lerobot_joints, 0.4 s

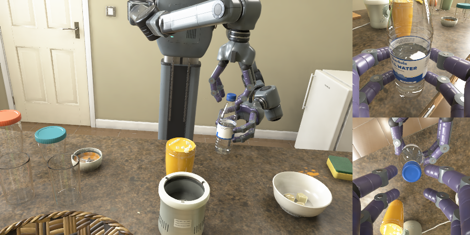R joints 84 -12 -52 32 -128 105 149, 710 154 216, 0 0 -100, 36 93 0, 42, tips 22 -30 176, 22 30 176, -22 31 176, -22 -30 176. L joints -3 27 0 98 -90 46 -157, 682 168 80, 68 -68 -28, -71 -70 -1, 54, tips 22 34 175, 22 -39 176, -22 -36 176, -22 32 175. Torso joints 705. Camera 1575 -28 530, -91 1 -42, -2 100 6
{"right_j1.pos": 84.3, "right_j2.pos": -12.5, "right_j3.pos": -51.5, "right_j4.pos": 32.3, "right_j5.pos": -127.7, "right_j6.pos": 104.9, "right_j7.pos": 148.7, "right_grip.pos": 28, "right_thumb_x.pos": 22.1, "right_thumb_y.pos": -30.4, "right_thumb_z.pos": 175.9, "right_index_x.pos": 22.1, "right_index_y.pos": 30.5, "right_index_z.pos": 176.2, "right_middle_x.pos": -22.1, "right_middle_y.pos": 30.5, "right_middle_z.pos": 176.2, "right_ring_x.pos": -22.1, "right_ring_y.pos": -30.5, "right_ring_z.pos": 176.2, "left_j1.pos": -3.0, "left_j2.pos": 27.2, "left_j3.pos": -0.2, "left_j4.pos": 98.3, "left_j5.pos": -90.2, "left_j6.pos": 45.6, "left_j7.pos": -157.5, "left_grip.pos": 36, "left_thumb_x.pos": 22.1, "left_thumb_y.pos": 34.4, "left_thumb_z.pos": 175.1, "left_index_x.pos": 22.1, "left_index_y.pos": -39.3, "left_index_z.pos": 175.5, "left_middle_x.pos": -22.1, "left_middle_y.pos": -35.8, "left_middle_z.pos": 175.6, "left_ring_x.pos": -22.1, "left_ring_y.pos": 31.9, "left_ring_z.pos": 175.1, "t1.pos": 704.7}

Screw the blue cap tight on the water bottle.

{"right_j1.pos": 84.6, "right_j2.pos": -12.6, "right_j3.pos": -51.5, "right_j4.pos": 32.2, "right_j5.pos": -127.6, "right_j6.pos": 105.1, "right_j7.pos": 148.7, "right_grip.pos": 45, "right_thumb_x.pos": 22.1, "right_thumb_y.pos": -44.4, "right_thumb_z.pos": 175.9, "right_index_x.pos": 22.1, "right_index_y.pos": 44.5, "right_index_z.pos": 176.2, "right_middle_x.pos": -22.1, "right_middle_y.pos": 44.5, "right_middle_z.pos": 176.1, "right_ring_x.pos": -22.1, "right_ring_y.pos": -44.5, "right_ring_z.pos": 176.2, "left_j1.pos": -3.0, "left_j2.pos": 27.2, "left_j3.pos": -0.2, "left_j4.pos": 98.4, "left_j5.pos": -90.2, "left_j6.pos": 45.6, "left_j7.pos": -157.5, "left_grip.pos": 33, "left_thumb_x.pos": 22.2, "left_thumb_y.pos": 34.5, "left_thumb_z.pos": 175.2, "left_index_x.pos": 22.1, "left_index_y.pos": -39.3, "left_index_z.pos": 175.6, "left_middle_x.pos": -22.1, "left_middle_y.pos": -35.9, "left_middle_z.pos": 175.7, "left_ring_x.pos": -22.1, "left_ring_y.pos": 32.0, "left_ring_z.pos": 175.2, "t1.pos": 704.9}
